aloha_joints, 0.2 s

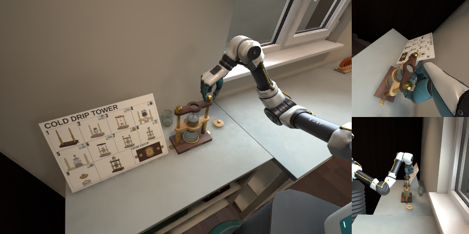R joints 48 51 108 83 -107 -17, 491 -355 253, 0 0 -100, 67 74 0, 12, tips 15 28 125, 15 65 126, 7 45 70, -10 41 63, -21 41 56. Torso joints 260. Base. Camera 369 201 662, 33 -64 -69, -89 -46 1
[0.845, 0.883, 1.878, 1.442, -1.862, -0.294, 0.13, 0.015, 0.028, 0.125, 0.015, 0.065, 0.126, 0.007, 0.045, 0.070, -0.010, 0.041, 0.063, -0.021, 0.041, 0.056, 0.260, 0.000, 0.000, 0.000]

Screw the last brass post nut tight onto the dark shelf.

[0.845, 0.882, 1.878, 1.441, -1.863, -0.294, 0.17, 0.011, 0.025, 0.125, 0.019, 0.068, 0.126, 0.006, 0.045, 0.069, -0.010, 0.041, 0.062, -0.021, 0.041, 0.056, 0.261, 0.000, 0.000, 0.000]
